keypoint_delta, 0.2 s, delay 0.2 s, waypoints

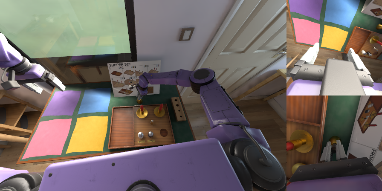R -35 688 413, -24 97 -10, -41 0 91, 17. L -437 365 264, 0 100 0, 99 0 14, 94. Base. Head -8 58. Camera 760, 0 85 53, 100 0 0

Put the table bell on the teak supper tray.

R501456500493500514506500484 L499500500 B500500500
